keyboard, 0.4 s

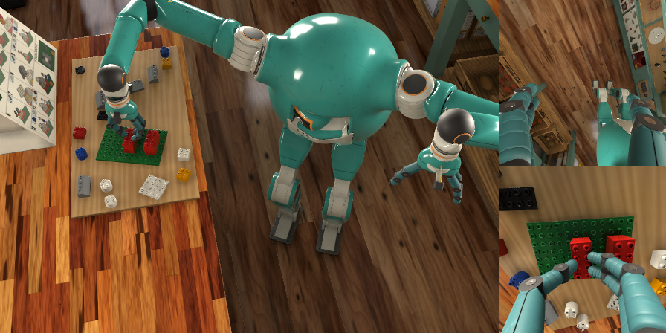R -372 1288 991, 0 100 0, 99 0 -13, 14, tips 0 -16 144, 12 15 145, -12 15 145. L 403 1125 696, 0 100 -1, -96 0 29, 126, tips 0 75 145, 12 -74 147, -12 -74 147. Base. Camera 2158, -1 83 56, 100 1 0

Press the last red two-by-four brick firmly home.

R> f4 z15 thumb 0 -3 1 index 0 4 1 middle 0 4 1
